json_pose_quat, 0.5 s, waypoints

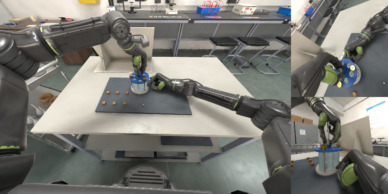R 551 4 876, -2 83 -56, 74 39 55, 0, tips 21 44 81, 17 51 125, 6 43 74, -10 41 66, -22 39 60. L 539 54 975, -12 9 -99, -81 57 15, 11, tips 16 -34 124, 24 -60 125, 6 -61 125, -10 -40 58, -21 -40 52. Base. Head 2 48. Camera 101 3 1275, 67 3 -74, 4 -100 0
{"right": {"position": [0.551, 0.004, 0.876], "rotation": [0.198, -0.352, -0.811, -0.423], "gripper": 0.000, "thumb": [0.021, 0.044, 0.081], "index": [0.017, 0.051, 0.125], "middle": [0.006, 0.043, 0.074], "ring": [-0.010, 0.041, 0.066], "little": [-0.022, 0.039, 0.060]}, "left": {"position": [0.539, 0.054, 0.975], "rotation": [0.033, 0.457, -0.886, -0.066], "gripper": 0.011, "thumb": [0.016, -0.034, 0.124], "index": [0.024, -0.060, 0.125], "middle": [0.006, -0.061, 0.125], "ring": [-0.010, -0.040, 0.058], "little": [-0.021, -0.040, 0.052]}, "base": [0.000, 0.000, 0.000], "head": [0.041, 0.838]}

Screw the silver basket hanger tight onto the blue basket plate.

{"right": {"position": [0.551, 0.003, 0.869], "rotation": [0.198, -0.356, -0.812, -0.419], "thumb": [0.021, 0.045, 0.080], "index": [0.016, 0.051, 0.124], "ring": [-0.010, 0.040, 0.066], "little": [-0.022, 0.039, 0.061]}, "left": {"position": [0.540, 0.054, 0.975], "rotation": [-0.001, -0.070, -0.995, -0.071], "gripper": 0.000, "thumb": [0.015, -0.033, 0.124], "index": [0.024, -0.061, 0.125], "middle": [0.006, -0.062, 0.125], "ring": [-0.010, -0.040, 0.057], "little": [-0.021, -0.041, 0.052]}}
